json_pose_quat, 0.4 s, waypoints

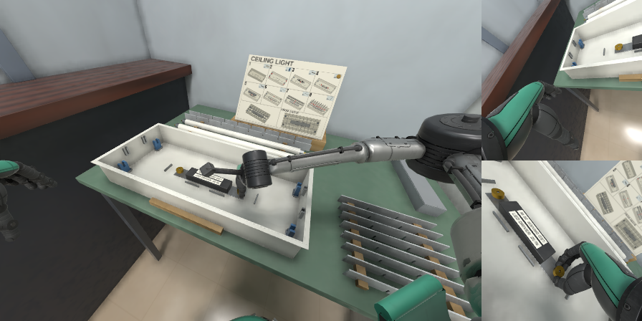R 467 -161 24, 0 2 -100, 95 -32 -1, 17, tips 15 31 124, 24 63 126, 6 62 125, -10 43 56, -22 42 51. L 460 284 142, 0 0 -100, -100 0 0, 96, tips 15 12 123, 21 -106 124, 4 -106 125, -13 -107 122, -28 -104 102. Base. Head -19 31. Camera 162 -30 437, 71 -28 -65, -32 -95 6
{"right": {"position": [0.467, -0.161, 0.024], "rotation": [0.007, -0.814, -0.581, -0.004], "gripper": 0.017, "thumb": [0.015, 0.031, 0.124], "index": [0.024, 0.063, 0.126], "middle": [0.006, 0.062, 0.125], "ring": [-0.010, 0.043, 0.056], "little": [-0.022, 0.042, 0.051]}, "left": {"position": [0.460, 0.284, 0.142], "rotation": [0.001, -0.707, 0.707, 0.001], "gripper": 0.096, "thumb": [0.015, 0.012, 0.123], "index": [0.021, -0.106, 0.124], "middle": [0.004, -0.106, 0.125], "ring": [-0.013, -0.107, 0.122], "little": [-0.028, -0.104, 0.102]}, "base": [0.000, 0.000, 0.000], "head": [-0.332, 0.542]}

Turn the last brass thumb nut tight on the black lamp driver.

{"right": {"position": [0.468, -0.158, 0.023], "rotation": [0.001, -0.991, -0.132, 0.003], "gripper": 0.002, "thumb": [0.019, 0.052, 0.117], "index": [0.022, 0.050, 0.122], "middle": [0.006, 0.056, 0.123], "ring": [-0.010, 0.044, 0.055], "little": [-0.021, 0.041, 0.052]}, "left": {"position": [0.461, 0.285, 0.141], "rotation": [0.000, -0.707, 0.707, 0.000]}}
